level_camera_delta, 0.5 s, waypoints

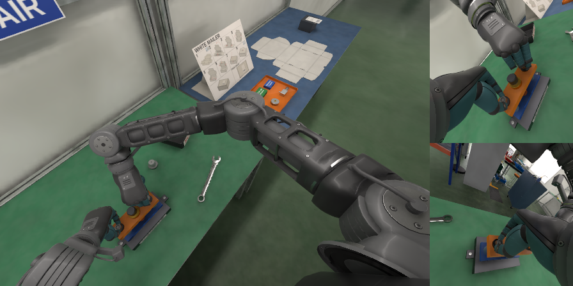R -219 582 175, -1 100 -1, 40 -1 -92, 5, tips 16 33 124, 16 59 125, 7 45 63, -10 43 56. L -288 582 91, 0 100 0, 33 0 -94, 5, tips 13 -32 124, 16 -58 125, 7 -45 62, -10 -43 56. Base. Camera 702, 0 83 55, 100 0 0

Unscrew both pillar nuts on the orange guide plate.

R501500499500435499495t501516495i502486495m500499500r500500500 L500500499500434501495t506482494i503515494m500500500r500500500 B500500500
